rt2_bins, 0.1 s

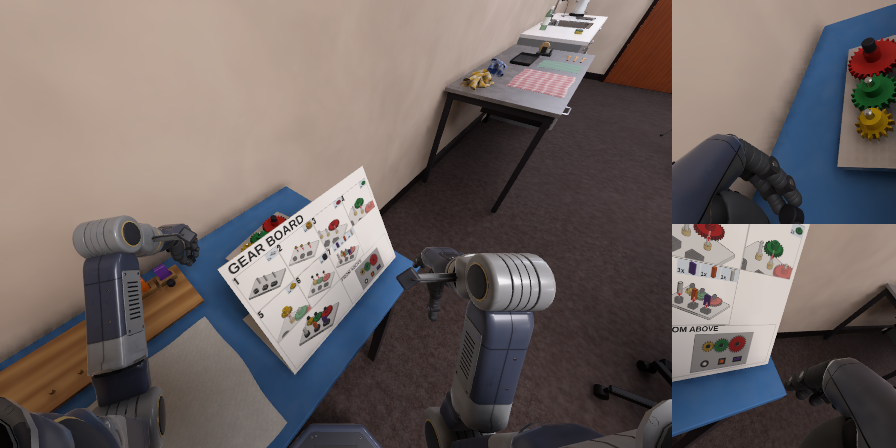R 387 -181 1010, 0 0 -100, 100 0 0, 96, tips 15 -12 123, 21 106 124, 4 106 125, -13 107 122, -28 104 102. L 507 373 949, 0 0 -100, -99 -11 0, 11, tips 15 -33 124, 24 -58 125, 6 -60 125, -10 -42 56, -22 -42 51. Base. Head 0 46. Camera 114 1 1478, 70 0 -72, 0 -100 0

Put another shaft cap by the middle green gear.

0 128 128 128 128 128 128 0 128 128 128 128 128 128 128 128 128 128 128 128 128 128 128 140 116 128 128 128 125 255 128 128 128 128 128 128 128 128 128 128 128 128 128 128 128 128 128 128 128 128
